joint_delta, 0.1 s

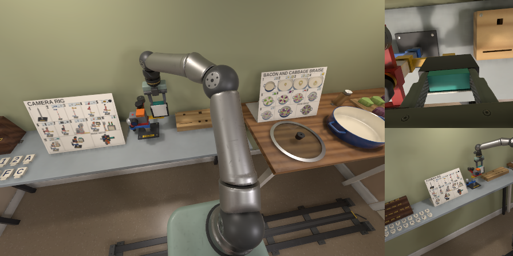R joints 6 49 50 68 -36 77 41, 632 215 221, 0 0 -100, 0 -100 0, 57. Torso joints 533. Base. Camera 9 137 720, 64 -11 -76, -17 -99 0

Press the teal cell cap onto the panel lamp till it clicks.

R500499500502500499501515 B500500500
